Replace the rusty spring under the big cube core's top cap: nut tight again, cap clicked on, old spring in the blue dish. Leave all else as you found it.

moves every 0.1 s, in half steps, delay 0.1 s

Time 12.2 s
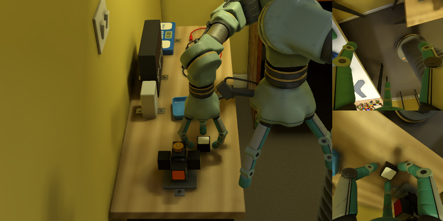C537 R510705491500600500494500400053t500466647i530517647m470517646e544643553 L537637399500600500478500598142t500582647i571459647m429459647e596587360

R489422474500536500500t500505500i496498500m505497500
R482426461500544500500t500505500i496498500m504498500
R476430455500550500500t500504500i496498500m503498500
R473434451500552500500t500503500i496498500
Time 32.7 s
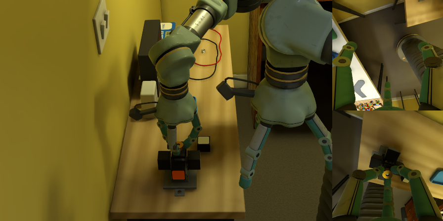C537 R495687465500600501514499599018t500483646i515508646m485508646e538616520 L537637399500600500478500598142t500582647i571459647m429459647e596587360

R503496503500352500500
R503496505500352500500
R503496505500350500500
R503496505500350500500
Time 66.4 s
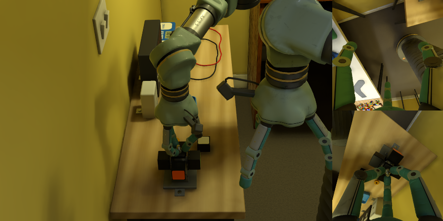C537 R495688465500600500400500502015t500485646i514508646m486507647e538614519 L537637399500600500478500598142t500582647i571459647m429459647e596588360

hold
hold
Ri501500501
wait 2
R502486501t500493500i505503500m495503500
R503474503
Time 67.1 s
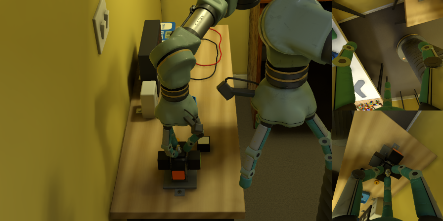C537 R495688465500600500400500502022t500482646i517509647m483509647e538614519 L537637399500600500478500598142t500582647i571459647m429459647e596588360

R503458505500498500500
R503450512500496500500
R500454531500494500500
R499468554500490500500
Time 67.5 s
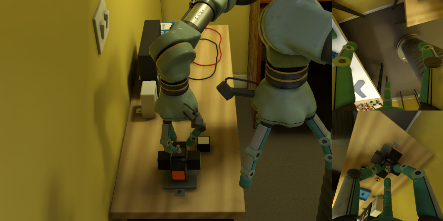C537 R495683465500600500400500502034t500475646i521512647m479512647e538611520 L537637399500600500478500598142t500582647i571459647m429459647e596588360

R498490579499486498500
R494508597500484500500
R493530607500482500500
R494548611500480500500
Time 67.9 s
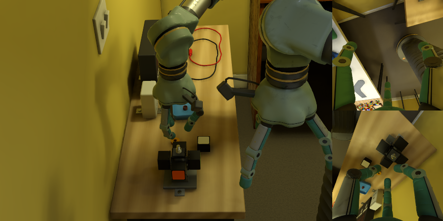C537 R494680475500600500400500495034t500475646i522512647m478512647e537608530 L537637399500600500478500598142t500582647i571459647m429459647e596588360

R496564602500478500500
R498574589500480500500
R499576566500482500500
R499572546500486500500
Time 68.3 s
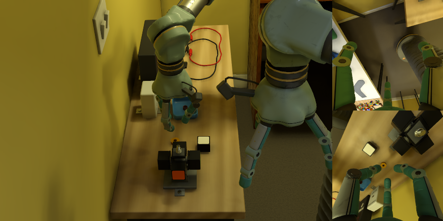C537 R493690491500600500401500484034t500475646i522512647m478512647e538612543 L537637399500600500478500598142t500582647i571459647m429459647e596588360

R501556527500488500500
R502540514
hold
hold
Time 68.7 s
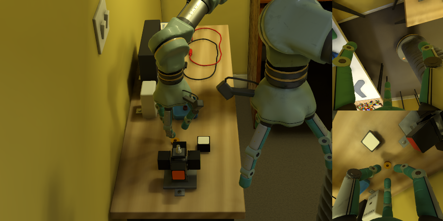C537 R493700497500600500403500477034t500475646i522512647m478512647e538618547 L537637399500600500478500598142t500582647i571459647m429459647e596588360

hold
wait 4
R502498499
hold
hold
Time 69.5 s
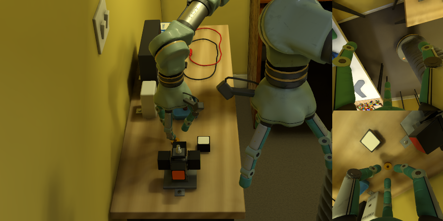C537 R493701497500600500403500476034t500475646i522512647m478512647e538619547 L537637399500600500478500598142t500582647i571459647m429459647e596588360

hold
R504506501
R504514501
R502528501
R502534499
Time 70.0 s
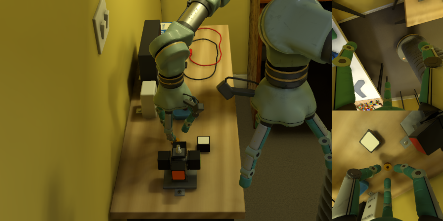C537 R493702497500600500403500476034t500475646i522512647m478512647e538619546 L537637399500600500478500598142t500582647i571459647m429459647e596588360

R502536499
R502532501
R502524501
R502514501
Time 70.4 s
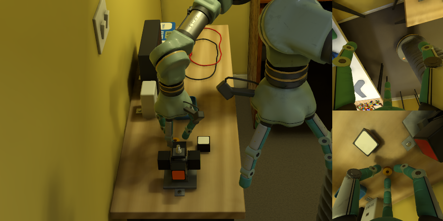C537 R493708497500600500403500476034t500475646i522512647m478512647e538623545 L537637399500600500478500598142t500582647i571459647m429459647e596588360

hold
hold
R504502501
Rt500504500i496498500m505498500
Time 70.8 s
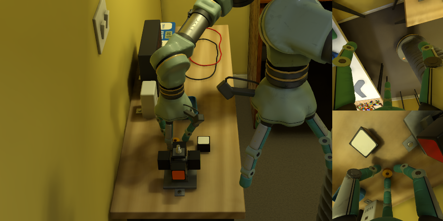C537 R492710497500600500403500477034t500475646i522512647m478512647e538624544 L537637399500600500478500598142t500582647i571459647m429459647e596588360

hold
Rt500504500i496498500m505498500
Rt500504500i495498500m505497500
Rt500504500i496498500
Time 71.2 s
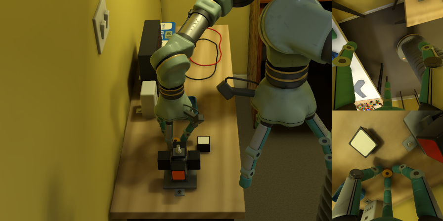C537 R492710497500600500403500477026t500479646i518510647m482510647e538624544 L537637399500600500478500598142t500582647i571459647m429459647e596588360

Rt500504500i496498500m505497500
Rt500501500i499500500m501499500
Rt500503498i495497497m505497497
Rt500506497i492495495m509495495
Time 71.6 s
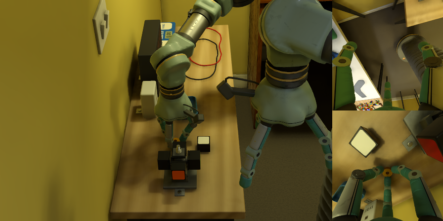C537 R492710497499600500403499477022t500481647i516509647m484509647e538624544 L537637399500600500478500598142t500582647i571459647m429459647e596588360

Ri492496496m508495496
R504498501t500505498
R504492501i493497497
R504484501
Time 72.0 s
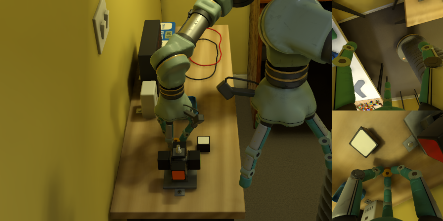C537 R492710497500600500403500476019t500482646i515508646m485509646e538624544 L537637399500600500478500598142t500582647i571459647m429459647e596588360

R502474501
R502468501
R502466501
R502470501
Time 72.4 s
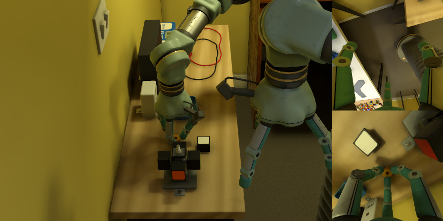C537 R493707497500600500403500476020t500482646i515508646m485509646e538623545 L537637399500600500478500598142t500582647i571459647m429459647e596588360

hold
hold
hold
hold
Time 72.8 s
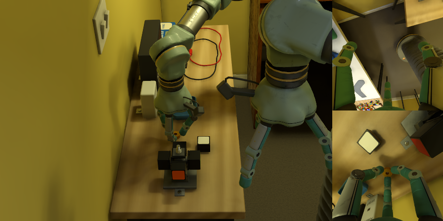C537 R493704497500600500403500476020t500482646i515508646m485509646e538620546 L537637399500600500478500598142t500582647i571459647m429459647e596588360

R502482499
R503466495500498500500
R504440483
R506420466500496500500
R509408438500496500500
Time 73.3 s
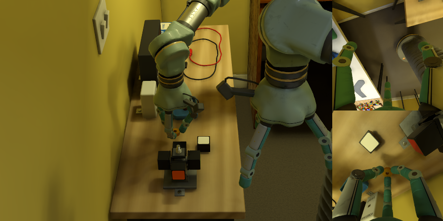C537 R493700496500600500403500476020t500482646i515508646m485509646e538618546 L537637399500600500478500598142t500582647i571459647m429459647e596588360

R510406413500496500500
R512416394500496500500
R512432385500496500500
R511452392500496500500
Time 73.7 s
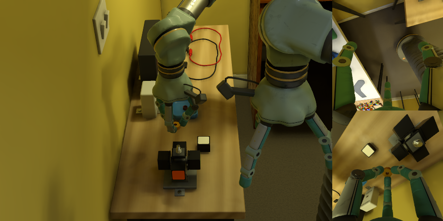C537 R493686484500600500403500474020t500482646i515508646m485509646e537610537 L537637399500600500478500598142t500582647i571459647m429459647e596588360

R512470404500496500500
R511488429
R506500453
R504504476
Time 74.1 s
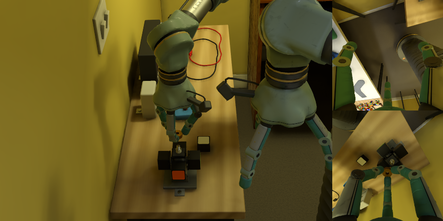C537 R495680468500600501404500472020t500482646i515508646m485509646e538607523 L537637399500600500478500598142t500582647i571459647m429459647e596588360

Rt500506498m506495497
hold
hold
hold
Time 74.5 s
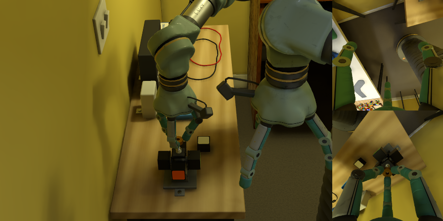C537 R495681465500600500404500472020t500482646i515508646m484509646e538608519 L537637399500600500478500598142t500582647i571459647m429459647e596588360

hold
hold
R503498505
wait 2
Ri494496498m507495497
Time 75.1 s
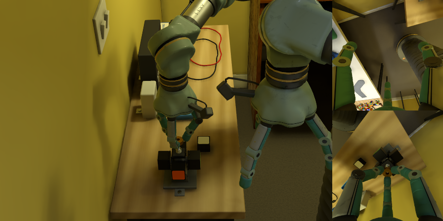C537 R495681465500600500404500472020t500482646i515509646m484508646e538608519 L537637399500600500478500598142t500582647i571459647m429459647e596588360

hold
hold
R502498501
R502502501
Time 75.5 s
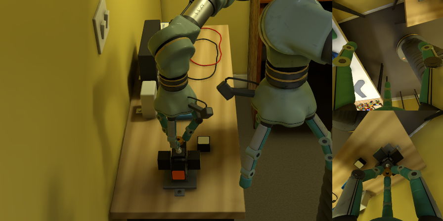C537 R495681465500600500404500472020t500482646i515508647m484508646e538608519 L537637399500600500478500598142t500582647i571459647m429459647e596588360

R502506501
R502510501
R502512501
R504514501
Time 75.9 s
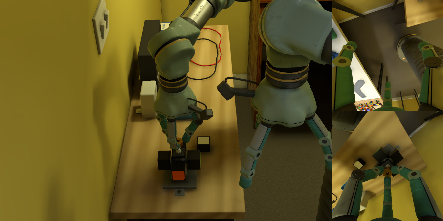C537 R495683465500600500404500472020t500482646i515508647m485508646e538609519 L537637399500600500478500598142t500582647i571459647m429459647e596588360

R504512501
R503508503500506500500
R503504503500546500500
R503500503498590501500
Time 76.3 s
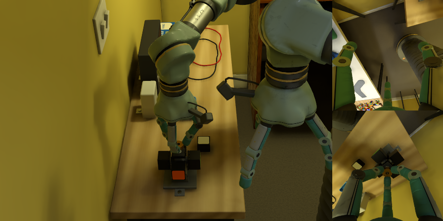C537 R495685464500600500404500472020t500482646i515508647m484509647e538611519 L537637399500600500478500598142t500582647i571459647m429459647e596588360

R503498503498626501500
R503498503500642500500e499522496
R503498503500650500500
R503500503500652500500
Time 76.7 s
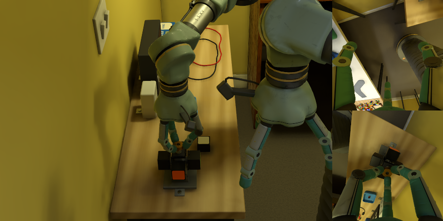C537 R495685465500600500404500528019t500482646i515508647m485509647e538612519 L537637399500600500478500598142t500582647i571459647m429459647e596588360

R503500503500654500500
R503498503500652500500
R503498503500654500500
R503498503500652500500
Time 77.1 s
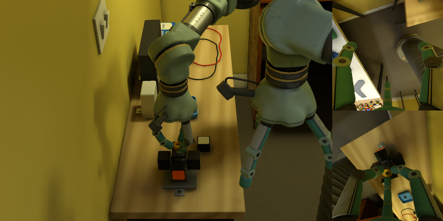C537 R495685465500600500455500590019t500482646i515508647m485509647e538614520 L537637399500600500478500598142t500582647i571459647m429459647e596587360

R503498503500654500500
R503498503500652500500
R505498503500654500500
R505498503501652502500i493498497
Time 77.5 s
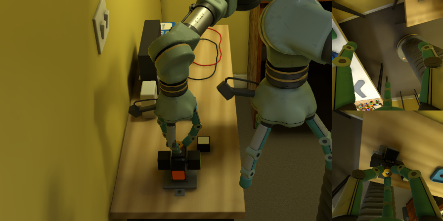C537 R495685465500600500536500593019t500482646i515508647m485509647e538616520 L537637399500600500478500598142t500582647i571459647m429459647e596587360

R505498503501652502500
R505498503500652500500
R505498503500654500500
R505500503500654500500e502528491
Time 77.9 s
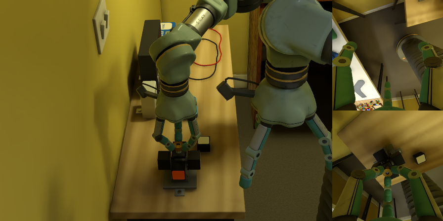C537 R495685465500600500593500536019t500482646i515508647m485509647e538617521 L537637399500600500478500598142t500582647i571459647m429459647e596587360

R505498503500654500500
R504498501500654500500
R502498501500652500500
R502498501500652500500
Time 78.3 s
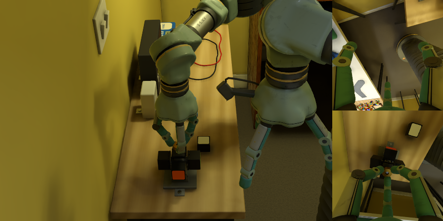C537 R495685465500600500589500455019t500482646i515508646m484509647e538621521 L537637399500600500478500598142t500582647i571459647m429459647e596587360

R502498501500652500500
R502498501500654500500
R502498501498654501500
R502498501498652501500
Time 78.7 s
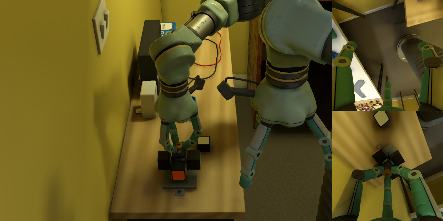C537 R495685465500600500527500404019t500482646i515508646m484509647e538623521 L537637399500600500478500598142t500582647i571459647m429459647e596587360

R502500501500652500500
R502498501500644500500
R502498501500608500500
hold
